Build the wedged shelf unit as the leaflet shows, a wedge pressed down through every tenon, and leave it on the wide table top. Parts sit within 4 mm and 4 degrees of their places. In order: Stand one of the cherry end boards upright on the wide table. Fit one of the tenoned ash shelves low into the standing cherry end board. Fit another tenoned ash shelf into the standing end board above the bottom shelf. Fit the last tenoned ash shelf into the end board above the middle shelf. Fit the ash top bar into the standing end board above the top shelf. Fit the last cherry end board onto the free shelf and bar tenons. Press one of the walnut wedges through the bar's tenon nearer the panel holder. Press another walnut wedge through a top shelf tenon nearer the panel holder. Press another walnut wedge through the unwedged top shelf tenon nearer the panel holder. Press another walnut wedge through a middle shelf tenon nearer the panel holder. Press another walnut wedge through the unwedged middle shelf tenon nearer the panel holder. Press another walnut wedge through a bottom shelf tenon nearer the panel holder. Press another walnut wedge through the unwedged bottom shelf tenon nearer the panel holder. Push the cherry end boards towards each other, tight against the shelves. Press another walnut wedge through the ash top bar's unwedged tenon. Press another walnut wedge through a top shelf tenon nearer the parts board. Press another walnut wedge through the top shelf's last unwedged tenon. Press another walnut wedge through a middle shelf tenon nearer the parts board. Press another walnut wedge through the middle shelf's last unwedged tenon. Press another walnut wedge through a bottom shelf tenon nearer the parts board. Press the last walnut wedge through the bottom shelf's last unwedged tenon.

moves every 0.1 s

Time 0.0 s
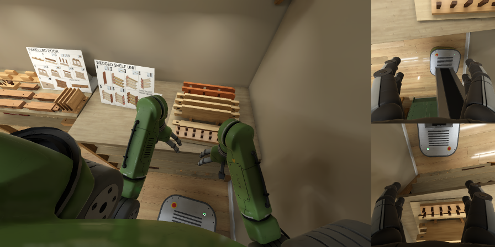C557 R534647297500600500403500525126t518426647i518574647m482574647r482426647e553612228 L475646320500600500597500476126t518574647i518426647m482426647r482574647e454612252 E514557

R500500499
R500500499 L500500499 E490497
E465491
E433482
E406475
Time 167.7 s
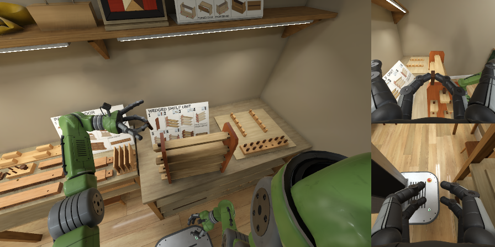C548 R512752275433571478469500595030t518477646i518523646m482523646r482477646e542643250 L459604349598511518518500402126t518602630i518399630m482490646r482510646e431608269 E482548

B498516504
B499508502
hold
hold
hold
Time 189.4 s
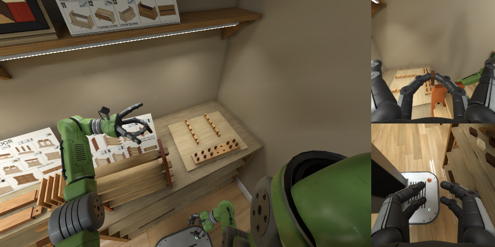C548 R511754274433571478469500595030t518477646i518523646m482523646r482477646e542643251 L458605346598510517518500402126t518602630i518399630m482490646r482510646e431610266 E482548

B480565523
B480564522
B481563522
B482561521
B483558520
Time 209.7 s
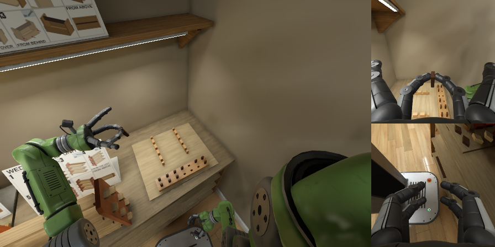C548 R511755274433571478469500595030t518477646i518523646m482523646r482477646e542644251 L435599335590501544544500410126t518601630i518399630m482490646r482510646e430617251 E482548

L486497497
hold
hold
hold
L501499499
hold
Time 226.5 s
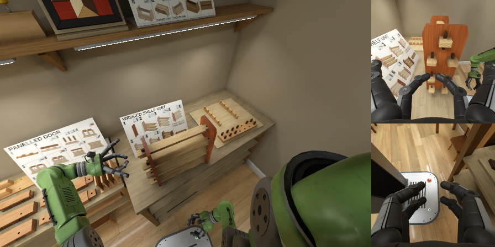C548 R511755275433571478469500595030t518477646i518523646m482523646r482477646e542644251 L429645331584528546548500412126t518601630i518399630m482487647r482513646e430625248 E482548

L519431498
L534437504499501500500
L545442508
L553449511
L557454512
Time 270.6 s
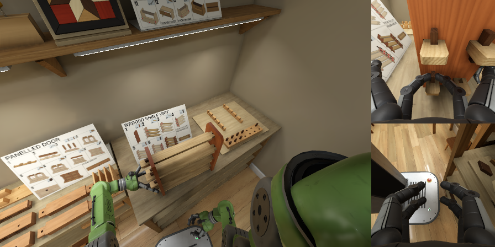C548 R511755275433571478469500595030t518477646i518523646m482523646r482477646e542644252 L455697330585532542545500410126t518601630i518399630m482490646r482510646e438639247 E482548

L501506500
L501504499
L501502500
hold
hold
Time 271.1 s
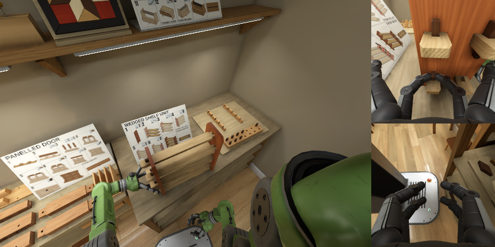C548 R511755275433571478469500595030t518477646i518523646m482523646r482477646e542644252 L455699330585532543545499411126t518602629i518399630m482491646r482511646e437640247 E482548

Lm500496500r500502500
Lm500493500r500504500
Lm500492500r500505500
hold
L500499499t500499500m500501500
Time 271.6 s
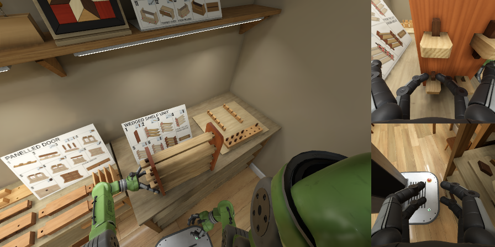C548 R511755275433571478469500595030t518477646i518523646m482523646r482477646e542644252 L455699330585532543545499411126t518602629i518399630m482483646r482514646e437640247 E482548

Lr500500501
Lt500499501m500504500r500498501
Lt500498502
Lm500501501r500497500
Lt500500501r500497500
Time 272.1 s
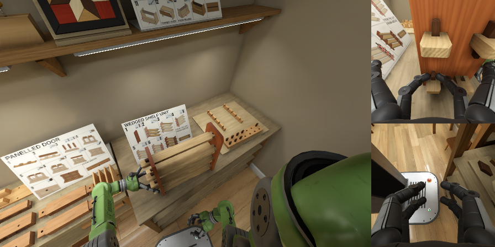C548 R511755275433571478469500595030t518477646i518523646m482523646r482477646e542644252 L455699330585532543545499411126t518600631i518399630m482487646r482513647e437640247 E482548

Lr500499500
Lt500501499
Lt500501499r500501500
Lt500501499
L497499497
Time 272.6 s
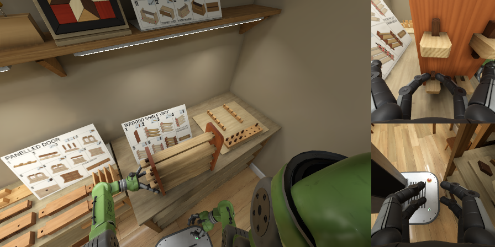C548 R511755275433571478469500595030t518477646i518523646m482523646r482477646e542644252 L454699330585532543545499411126t518602630i518399630m482487647r482513647e437640247 E482548

L492497495
L483494491499500503500
L475488487497500505500
L477474487497500506500
L484459490497500505500
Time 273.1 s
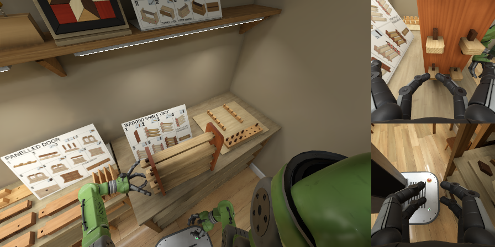C548 R511755275433571478469500595030t518477646i518523646m482523646r482477646e542644252 L444691325582539542546499411126t518602630i518399630m482487647r482513647e438638243 E482548

L494444495498501503500
L501434499
L504429501
L504429501
L504429501
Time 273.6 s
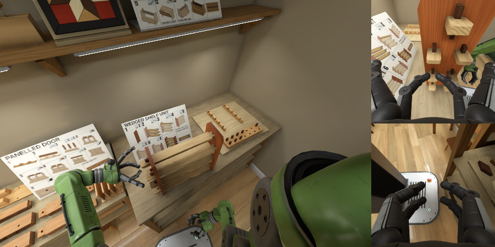C548 R511755275433571478469500595030t518477646i518523646m482523646r482477646e542644252 L444656324581542542546499411126t518602630i518399630m482487647r482513647e441630238 E482548

L504429501
L505428501
L505428500
L505429500501500499500e494479509
L504429501e490485514
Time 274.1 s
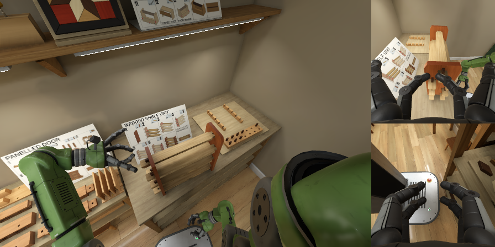C548 R511755275433571478469500595030t518477646i518523646m482523646r482477646e542644252 L446621325581541542546499411126t518602630i518399630m482487647r482513647e440619241 E482548

L504430501e485488520
L506432502e484487522
Re500500499 L515442505501500498500e488490523
Re500499500 L526456509501500497500e495496521
L543473515501500497500
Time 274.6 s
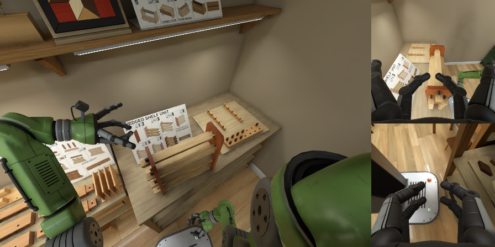C548 R511754275433571478469500595030t518477646i518523646m482523646r482477646e542643252 L455587329582539542546499411126t518602630i518399630m482487647r482513647e434612252 E482548

L556488521502500497500
L564497524503499496500
L565499524503499496500
L562500523502499497500
L556501521502499497500
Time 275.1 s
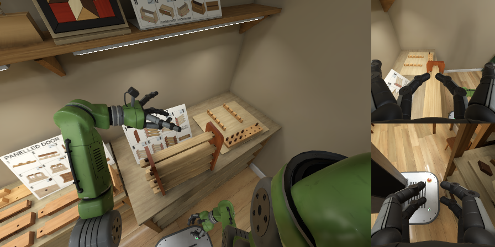C548 R511754274433571478469500595030t518477646i518523646m482523646r482477646e541643252 L488584342584533543546499411126t518602630i518399630m482487647r482513647e443616258 E482548

L541501515502498497500
L525501509
L511501503
hold
L499500499501500500500
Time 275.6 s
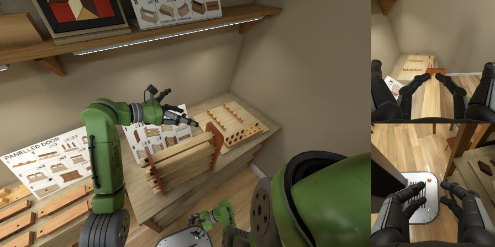C548 R511754274433571478469500595030t518477646i518523646m482523646r482477646e541643252 L497585345584531545547500412126t518602630i518399630m482487647r482513647e448617260 E482548

hold
L500500499
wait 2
B500498500
B501495500
B503490500
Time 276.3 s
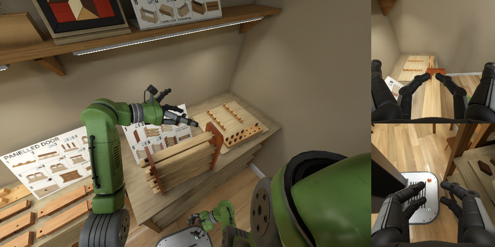C548 R511754275433571478469500595030t518477646i518523646m482523646r482477646e542643252 L498585346584531545547500412126t518602630i518399630m482487647r482513647e449617261 E482548

B504484500
B505477500
B507472500
L504500500500500500500 B508467500
B509463499
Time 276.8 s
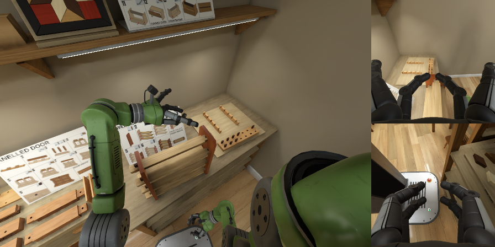C548 R511754275433571478469500595030t518477646i518523646m482523646r482477646e542643252 L498585346584531545547500412126t518602630i518399630m482487647r482513647e448617260 E482548

B510459499
B511455500
B512450500
B513446500
B514443499
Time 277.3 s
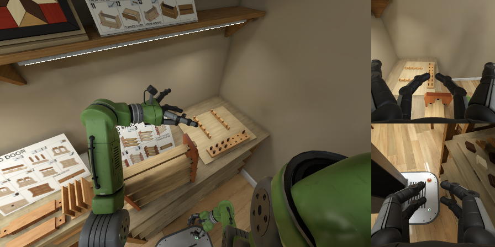C548 R512754275433571478469500595030t518477646i518523646m482523646r482477646e545643254 L497585346584530545547500412126t518602630i518399630m482487647r482513647e452617262 E482548

B515441499
L502500500 B515439500
B515437500
B516435500
B516435499
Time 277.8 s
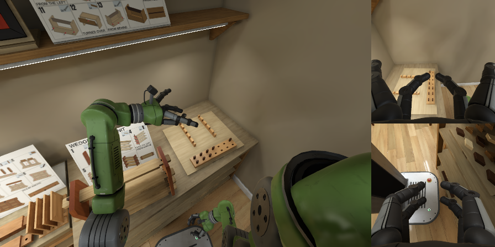C548 R511754275433571478469500595030t518477646i518523646m482523646r482477646e545643254 L497585346584530545547500412126t518602630i518399630m482487647r482513647e451617262 E482548

B516434499
B516434499
B516435500
B516436500
B515438500
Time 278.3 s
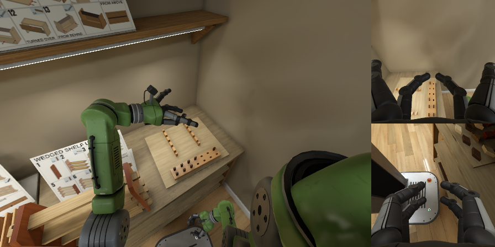C548 R511754274433571478469500595030t518477646i518523646m482523646r482477646e541643252 L497585346584531545547500412126t518602630i518399630m482487647r482513647e448617260 E482548

B514440499
B514442499
B514445500
B513449500
B511453500
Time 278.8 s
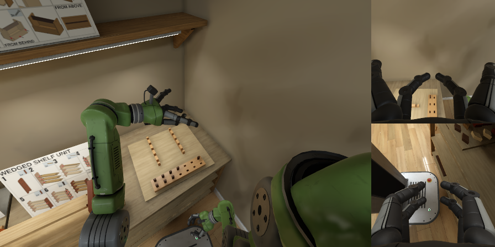C548 R511754274433571478469500595030t518477646i518523646m482523646r482477646e541643251 L497585346584531545547500412126t518602630i518399630m482487647r482513647e447617260 E482548

B510457500
B510461500
B509466499
B507471499
B505476500
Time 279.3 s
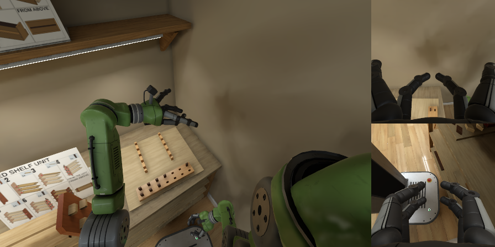C548 R510754274433571478469500595030t518477646i518523646m482523646r482477646e541643251 L497585345584531545547500412126t518602630i518399630m482487647r482513647e447617259 E482548

B504481500
B503487500
B502493500
hold
hold
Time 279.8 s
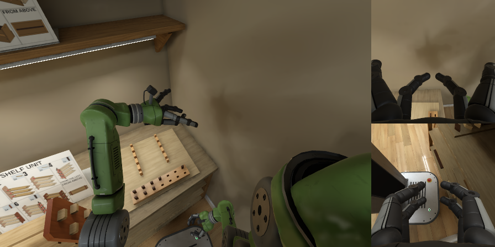C548 R510754274433571478469500595030t518477646i518523646m482523646r482477646e540643251 L497585345584531545547500412126t518602630i518399630m482487647r482513647e447617259 E482548

hold
hold
hold
hold
L501509499
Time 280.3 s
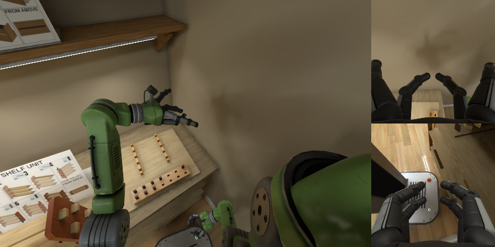C548 R511754274433571478469500595030t518477646i518523646m482523646r482477646e541643252 L497585346584531545547500412126t518602630i518399630m482487647r482513647e448617260 E482548

L499521498
L497538498
L496552498
L496562498
L496565498
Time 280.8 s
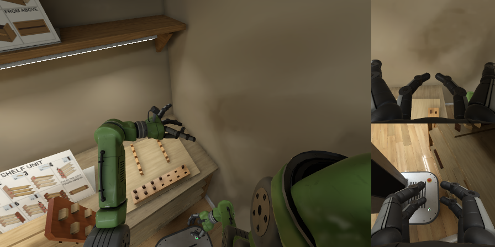C548 R511754275433571478469500595030t518477646i518523646m482523646r482477646e542643252 L496608346584530545547500412126t518602630i518399630m482487647r482513647e448626251 E482548

L497566498
L497567498
L496566498500499501500
L496566498
L496567498
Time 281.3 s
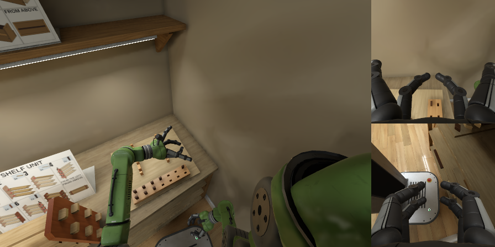C548 R511754275433571478469500595030t518477646i518523646m482523646r482477646e541643252 L494644345584531545548500412126t518602630i518399630m482487647r482513647e449636241 E482548

L496566498
L497565499
L497564499
L497558498
L498550498
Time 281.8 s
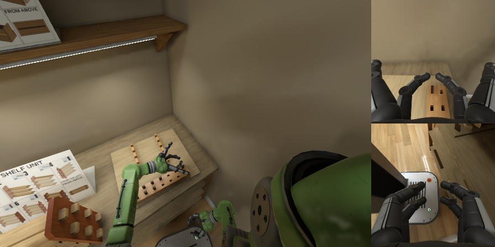C548 R511754275433571478469500595030t518477646i518523646m482523646r482477646e542643252 L493676345584531545548500412126t518602630i518399630m482487647r482513647e448641242 E482548

L499539499
L500531499
L500521499
L500512499
L500504499
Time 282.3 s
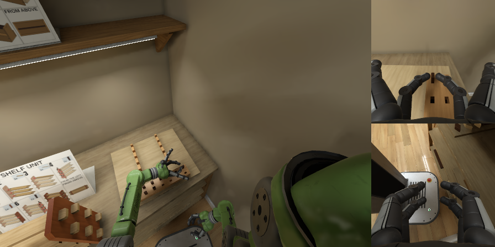C548 R511754274433571478469500595030t518477646i518523646m482523646r482477646e542643252 L492694345584531546548500412126t518602630i518399630m482487647r482513647e448643246 E482548

hold
L500499499
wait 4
L499499499
hold
hold
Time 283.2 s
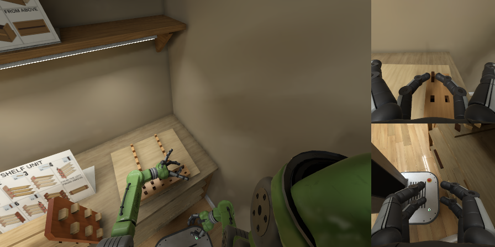C548 R511754275433571478469500595030t518477646i518523646m482523646r482477646e542643252 L492694345583531546548500412126t518602630i518399630m482487647r482513647e448643246 E482548

hold
L503503501
L507507503500499500500
L508510504
L508511503
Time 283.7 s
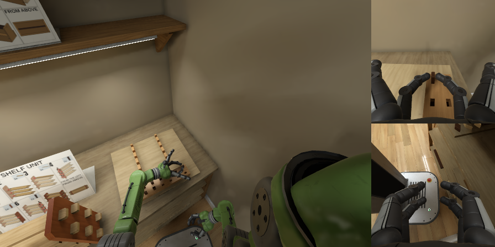C548 R511754275433571478469500595030t518477646i518523646m482523646r482477646e542643252 L494697346583531546549500413126t518602630i518399630m482487647r482513647e448643249 E482548

L505508502
L503506500
hold
hold
hold
Lm500511496r500489496
